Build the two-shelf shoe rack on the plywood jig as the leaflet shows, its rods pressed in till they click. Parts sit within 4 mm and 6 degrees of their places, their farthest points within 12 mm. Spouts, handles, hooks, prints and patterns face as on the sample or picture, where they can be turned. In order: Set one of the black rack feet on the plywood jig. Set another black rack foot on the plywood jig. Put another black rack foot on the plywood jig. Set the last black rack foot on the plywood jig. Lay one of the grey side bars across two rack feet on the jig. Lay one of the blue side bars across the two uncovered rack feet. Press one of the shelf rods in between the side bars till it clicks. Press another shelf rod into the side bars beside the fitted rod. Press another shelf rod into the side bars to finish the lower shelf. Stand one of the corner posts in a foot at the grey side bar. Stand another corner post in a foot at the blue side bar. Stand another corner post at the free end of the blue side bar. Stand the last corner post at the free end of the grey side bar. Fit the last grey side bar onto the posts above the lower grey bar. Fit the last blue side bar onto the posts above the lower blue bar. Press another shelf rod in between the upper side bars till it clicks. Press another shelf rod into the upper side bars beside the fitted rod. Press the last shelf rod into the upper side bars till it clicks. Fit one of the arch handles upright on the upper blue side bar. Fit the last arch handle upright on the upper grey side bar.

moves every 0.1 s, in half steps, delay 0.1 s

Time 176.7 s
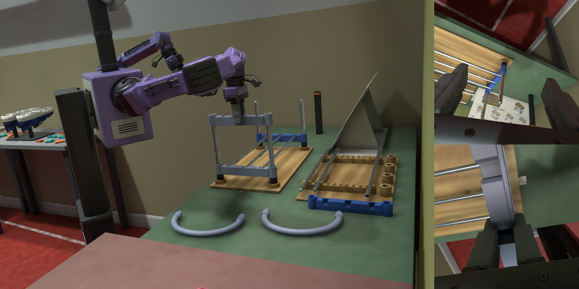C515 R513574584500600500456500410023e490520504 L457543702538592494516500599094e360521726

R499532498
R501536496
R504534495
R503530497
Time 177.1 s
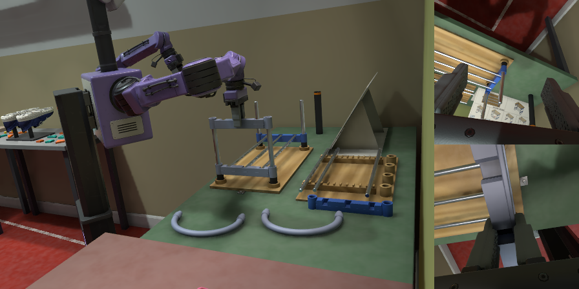C515 R512576585500600500456500410023e490521504 L457543702539592494516500599094e360521726

R503526497
hold
hold
hold
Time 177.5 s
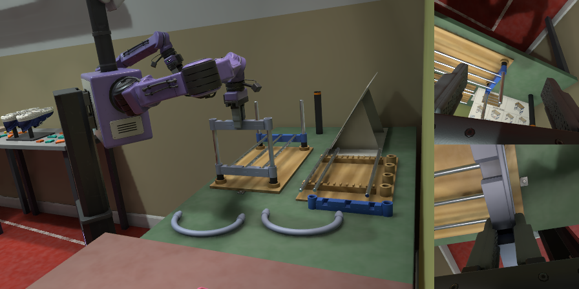C515 R513577584500600500456500410023e490521504 L456543702539592494516500599094e360521726

R502514499500500500500
R500504500
R500500500
R500500500500500500517
hold
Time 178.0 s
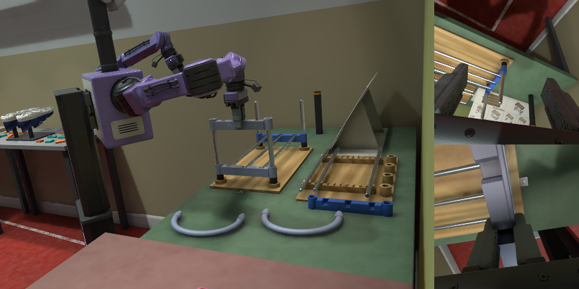C515 R513577584500600500456500410029e490521503 L457543702538592494516500599094e360521726

hold
hold
R500496500
R502478501
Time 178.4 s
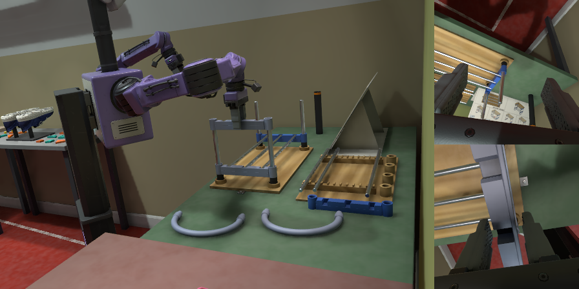C515 R512577584500600500456500410040e490521503 L457543702538592494516500599094e360521726

R502456501
R500432500e497480503
R498418499500500500510e496476505
R498420499e498476508
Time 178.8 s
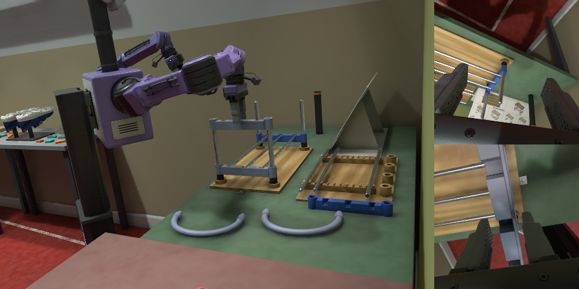C515 R513569584500600500456500410040e490519504 L457543702538592494516500599094e360521726

R500432500
R500458500
hold
R500494500
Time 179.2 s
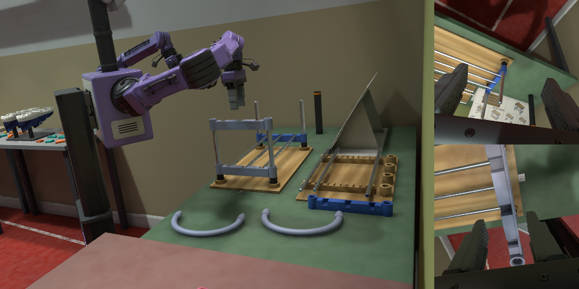C515 R513559584500600500456500410050e489515504 L457543702538592494516500599094e360521726

hold
hold
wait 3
B503500505
B512500517
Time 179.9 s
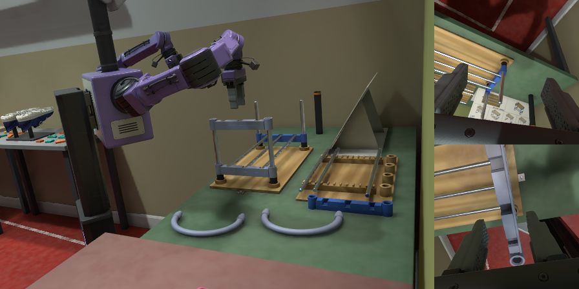C515 R513558584500600500456500410050e489515505 L457543702538592494516500599094e360521726

B524501533
L504504509 B535501542
R509504513 B542501547
B545501552
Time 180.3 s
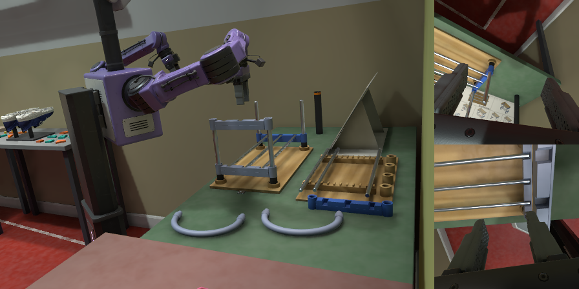C515 R520558602501600501466501406050e507515521 L452542712539592499504500600094e354521726

B542501552
B535500544
B525499530
B512499514
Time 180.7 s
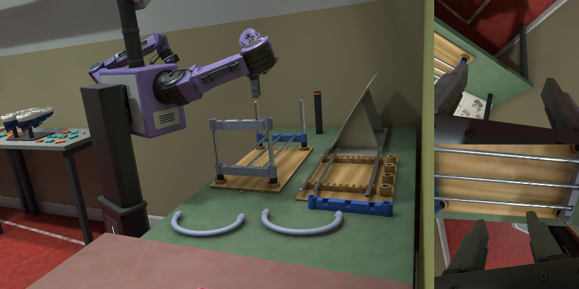C515 R534559635500600500482500402050e533515551 L449543732538592504488500599094e348521728

R496498491 L498496491
hold
hold
R500500500
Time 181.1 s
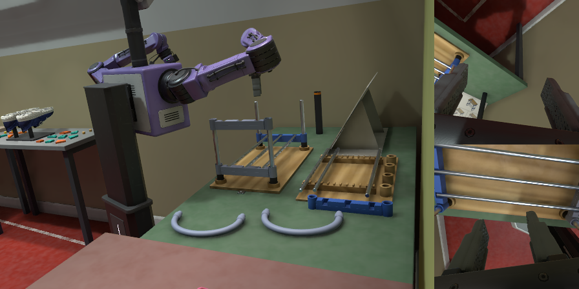C515 R535559638500600500484500401050e536515555 L448543734538592505486500599094e348521729

L502504507
hold
hold
hold
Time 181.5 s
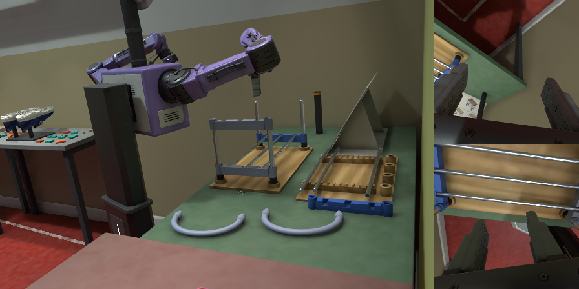C515 R535559639500600500484500401050e536515555 L447543735538592505486500599094e347521729

hold
hold
hold
R507510483501520498500 B500500500
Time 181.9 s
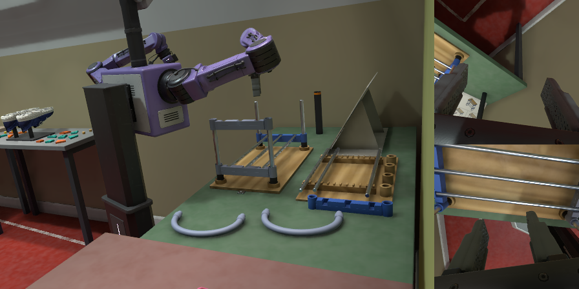C515 R535558638500600500484500401050e536515555 L447543734538592506486500599094e347521729

R513520460503542497500
R525534430504564495500
R533542410504574493500
R541548397502578492500
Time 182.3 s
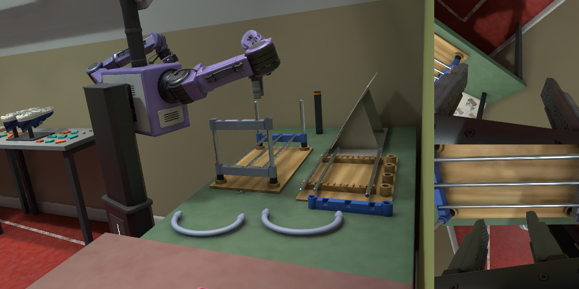C515 R538562631502600501461502408050e533520545 L447543734538592505486500599094e347521729

R544550392502580492500
R548548393500580494500
R548548391498582493500
R550546391497582495500
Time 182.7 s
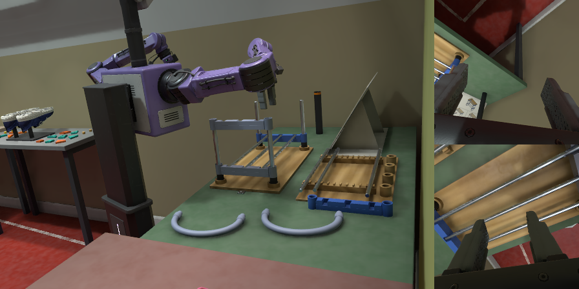C515 R544569616507600501428506431050e527528533 L447543734538592506486500599094e347521729

R552546392497582495500
R554544394497582497500
R554544394497582497500
R552542394497582497500
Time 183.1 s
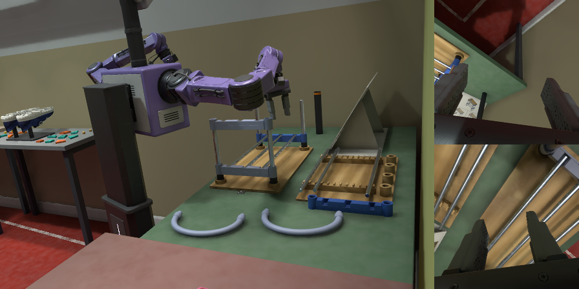C515 R553577598509600497404507472050e518539523 L447543734538592506486500599094e347521729

R552542394496582499500
R550542393498582499500
R550542393498582499500
R549542395500582500500
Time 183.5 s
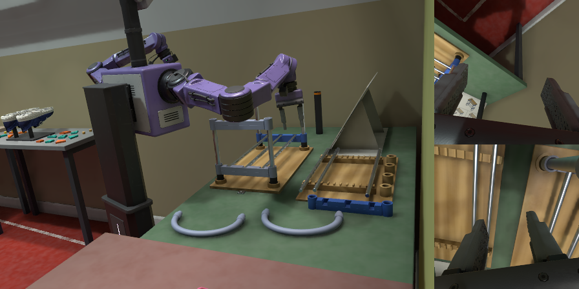C515 R562585578506599492404508525050e508545517 L447543734538592506486500599094e347521729

R549544395500582500500
R547544397502582501500
R545546394502580501500
R544546394502580499500
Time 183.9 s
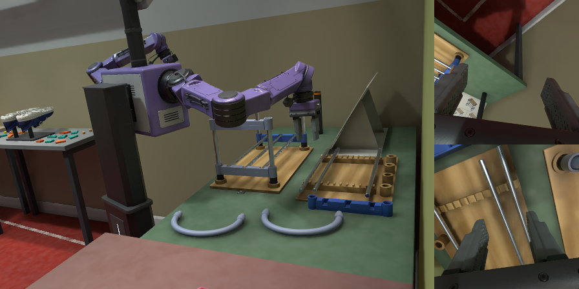C515 R571593561501600491426507567050e504547515 L447543734538592506486500599094e347521729

R544548394504580499500
R542548393505582497500
R540550393505582497500
R537552394505582495500
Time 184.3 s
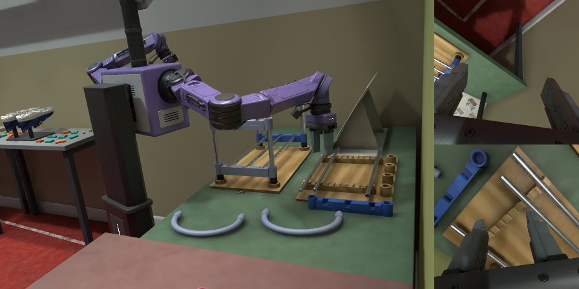C515 R577600545497600493459505591050e502548514 L447543734538592506486500599094e347521729

R535552394505580495500
R532552397504580493500
R529550402504578493500
R522542421502574494500e505508505
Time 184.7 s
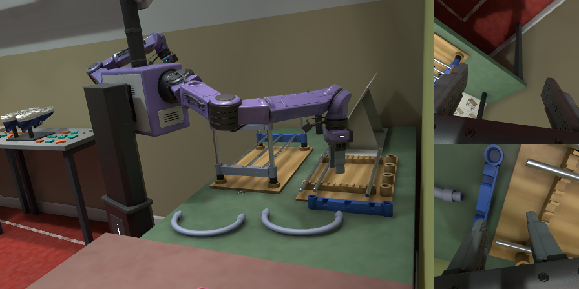C515 R583608527497600498506502600050e502548514 L447543734538592506486500599094e347521729

R516530442502564494500
R509516467501542496500
hold
hold
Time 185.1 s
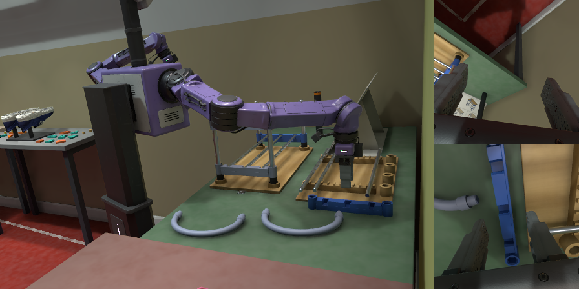C515 R586614516500600500543500590050e503549515 L447543734538592506486500599094e347521729

hold
hold
R502522501500500500492
R502544501
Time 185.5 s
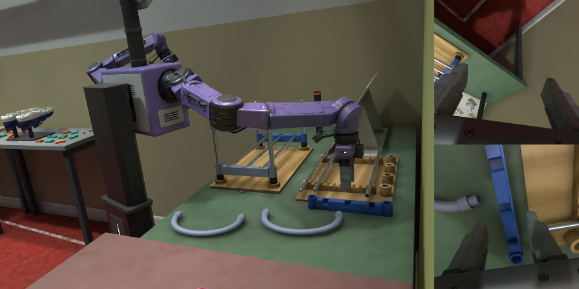C515 R586615515500600500545500589050e503549515 L447543734538592506486500599094e347521729

R500566500
R500576500
R500572500
R500560500
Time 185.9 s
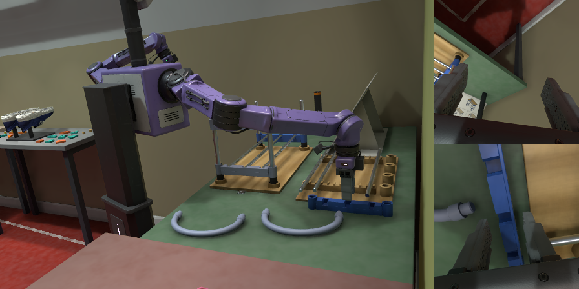C515 R586627516499600500545500589042e506550517 L447543734538592506486500599094e347521729

R500544500e506510508
R498534499
hold
R500510500
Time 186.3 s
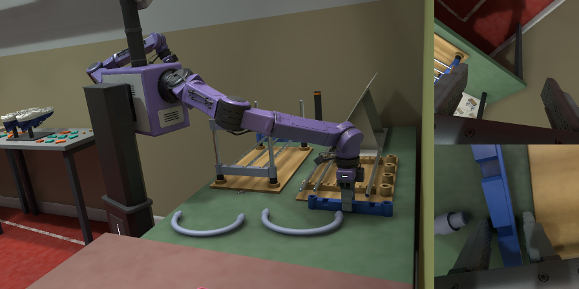C515 R586633515500600500545500589042e507551518 L447543734538592506486500599094e347521729

hold
hold
hold
R500500500500500500460
R500500500500500500460
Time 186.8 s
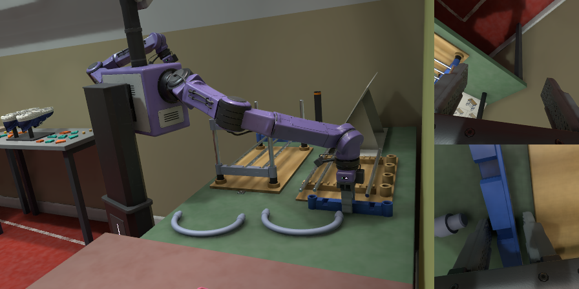C515 R586634516500600500545500589033e507551518 L447543734538592506486500599094e347521729

R500500500500500500467
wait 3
R499474502
R498446508
R495416528
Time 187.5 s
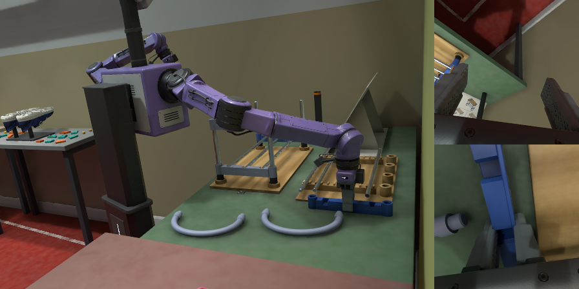C515 R586632516500600500545500589023e506550517 L447543734538592506486500599094e347521729

R489400549e472492482
R485400577e475492485
R482408597e484490489
R480420611e497488495
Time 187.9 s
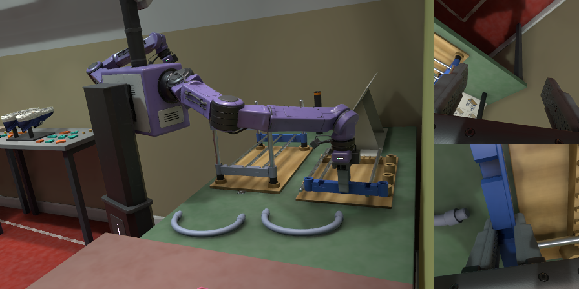C515 R585617524501600500545500589023e502549514 L447543734538592506486500599094e347521729

R478430618
R478436625
R477440629
R479444631
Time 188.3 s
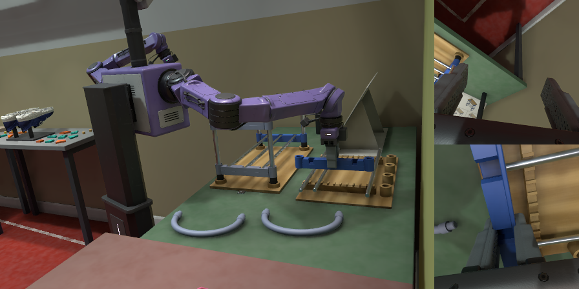C515 R581605544500600500545500589023e503546514 L447543734538592506486500599094e347521729

R479448631
R479450631
R479452631
R479452631
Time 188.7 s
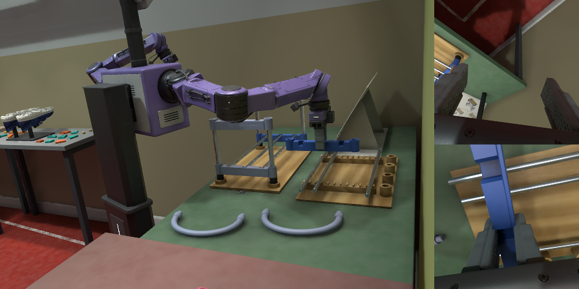C515 R578596566500600500545500589023e510541518 L447543734538592506486500599094e347521729

R479454631
R478456633500498500500
R481456632
R480456633
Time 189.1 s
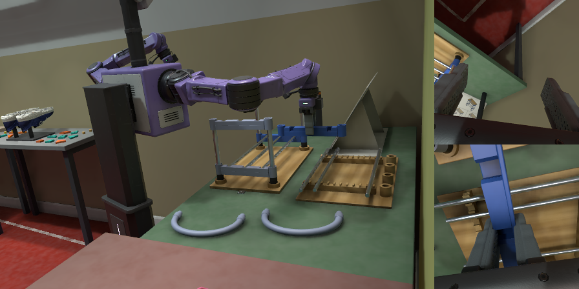C515 R574588588500600499545501589023e521535526 L447543734538592506486500599094e347521729

R481458632
R480460633
R480462633
R480462633
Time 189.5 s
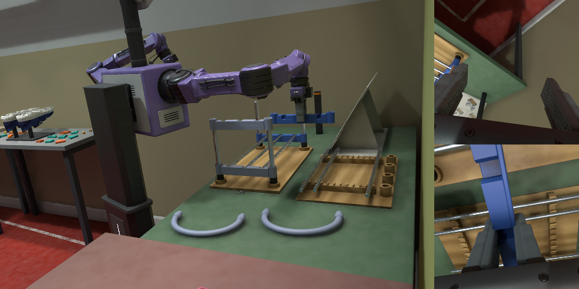C515 R572582607500600499545501589023e529530536 L447543734538592506486500599094e347521729

R480464633
R480466633
R480468633
R480470635e524468616
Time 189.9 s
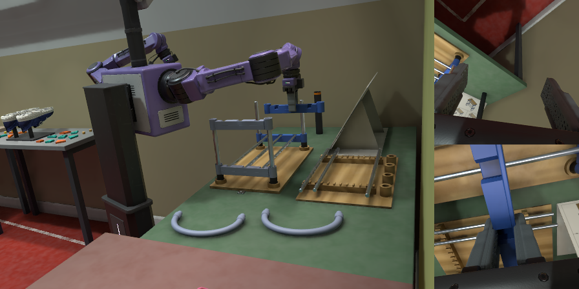C515 R568575632500600499545501589023e538520557 L447543734538592506486500599094e347521729

R482472636
R481478638
R481482638
R479484637e490488628
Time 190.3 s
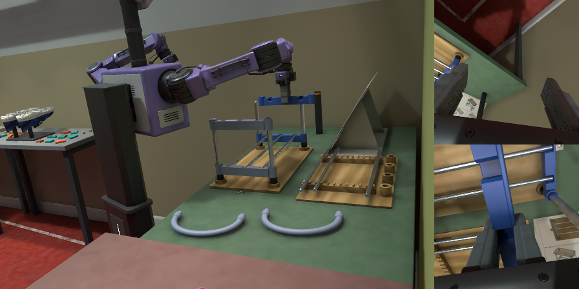C515 R565571652500600499545501589023e540516573 L447543734538592506486500599094e347521729

R481488632e482496626
R483494616e478502612
R485498591e479508592
R490502558e485506556
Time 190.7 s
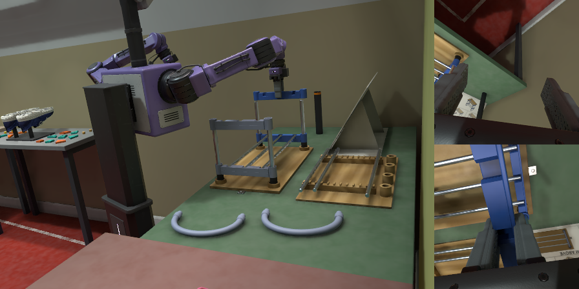C515 R562569677500600499545501589023e537515599 L447543734538592506486500599094e347521729

hold
hold
hold
hold
